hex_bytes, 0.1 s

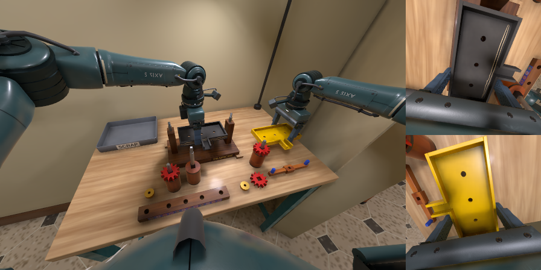R 330 369 433, 0 100 0, -25 0 97, 89. L -31 333 386, 0 100 0, 24 0 -97, 89. Base. Head -4 42. Camera 438, 0 67 75, 100 0 0

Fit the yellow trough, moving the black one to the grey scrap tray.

87A8136F880080080046F8008036F380080080046E800800800800800
